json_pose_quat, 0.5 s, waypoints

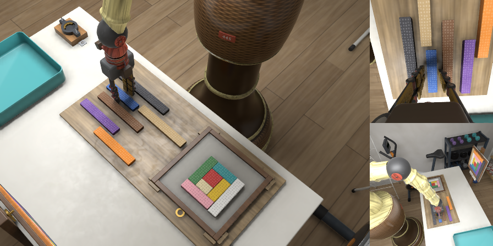R 499 -239 38, 0 0 -100, 95 -32 0, 39. Base. Camera 1104 232 1093, -48 -19 -86, -42 91 3
{"arm": {"position": [0.499, -0.239, 0.038], "rotation": [0.003, 0.813, 0.582, 0.001], "gripper": 0.039}, "base": [0.000, 0.000, 0.000]}

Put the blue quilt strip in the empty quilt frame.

{"arm": {"position": [0.498, -0.239, 0.037], "gripper": 0.023}}
